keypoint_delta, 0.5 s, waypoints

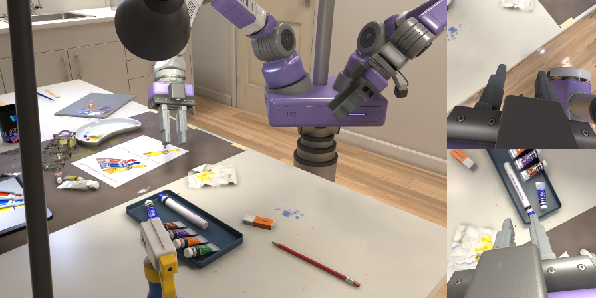R -115 354 835, 7 81 -58, -89 -21 -41, 26. L 267 329 937, -67 74 3, 4 0 100, 45. Camera 489, -1 41 91, 100 2 0

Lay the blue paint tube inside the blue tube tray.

done
